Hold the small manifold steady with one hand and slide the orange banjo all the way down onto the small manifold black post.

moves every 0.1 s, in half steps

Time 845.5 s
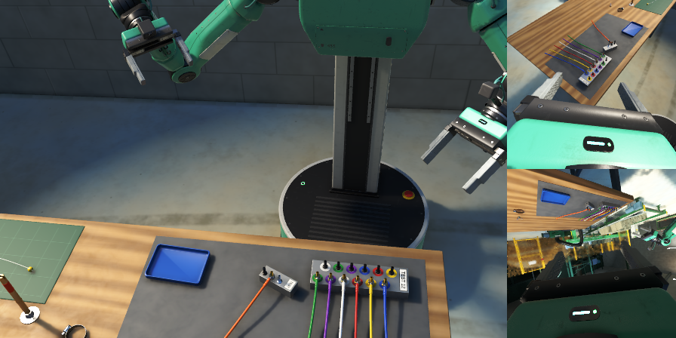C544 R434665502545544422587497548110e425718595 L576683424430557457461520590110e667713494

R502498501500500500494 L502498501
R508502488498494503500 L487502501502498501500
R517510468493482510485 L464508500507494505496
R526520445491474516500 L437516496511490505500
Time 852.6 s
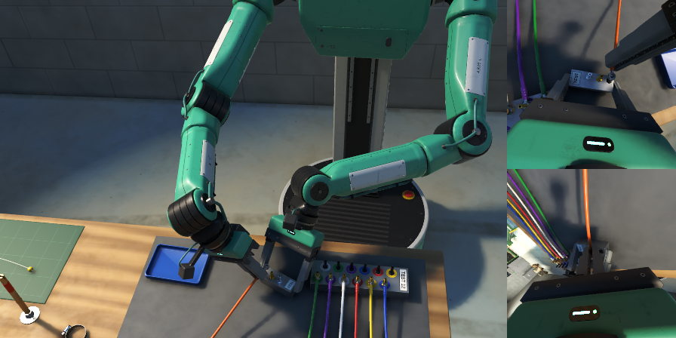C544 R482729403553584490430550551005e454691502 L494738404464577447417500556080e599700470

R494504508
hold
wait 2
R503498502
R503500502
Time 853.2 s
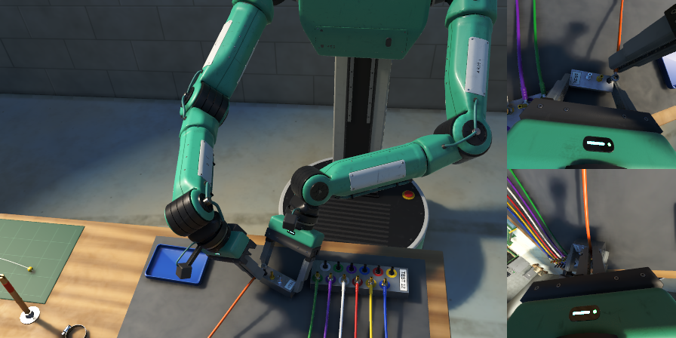C544 R481730404553584490430550551005e454691503 L494738404464577447417500556080e599700470

R503502502
R502502501
hold
hold
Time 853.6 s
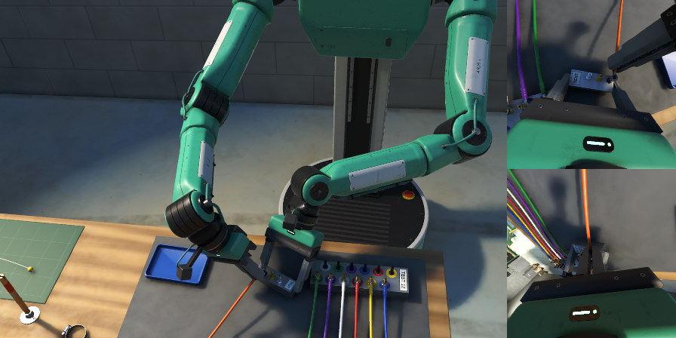C544 R482731403553584490430550551005e454691502 L494738404464577447417500556080e599700470

hold
R502502504
R502504504
R503508502e517502492
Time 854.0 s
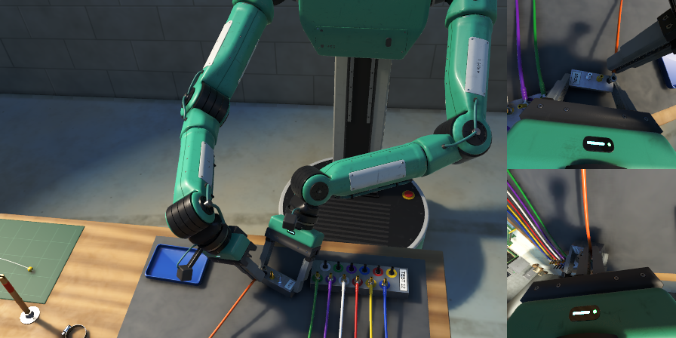C544 R482732404553584490430550551005e454692503 L494738404464577447417500556080e599700470

R503510502
R503510502
R502510504
R502508504
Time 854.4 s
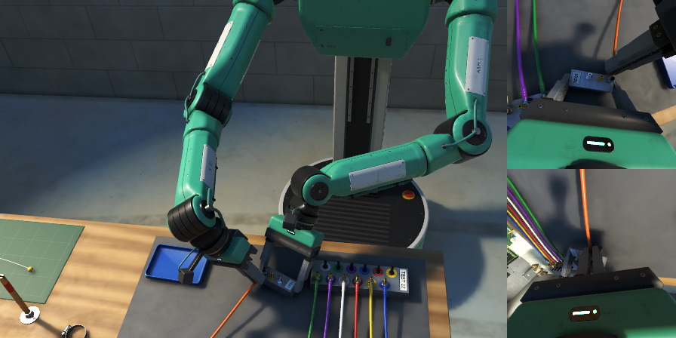C544 R482735404553584490430550551005e455693503 L494738404464577447417500556080e599700470

R503506502
hold
hold
R502500501499500502513 L502496501499500502512
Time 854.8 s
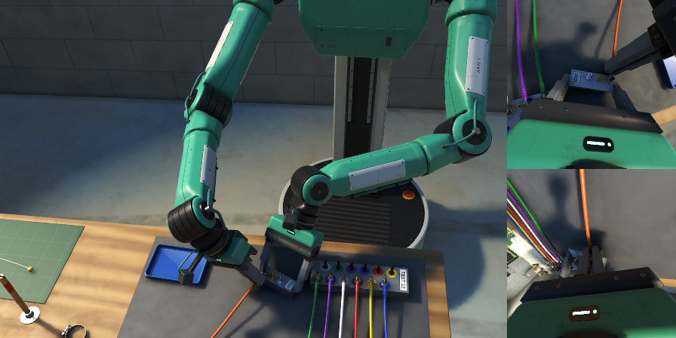C544 R482735404553584490430550551005e456693503 L494738404464577447417500556080e599700470

hold
hold
R503498502500500500500
R498488506 L505490506
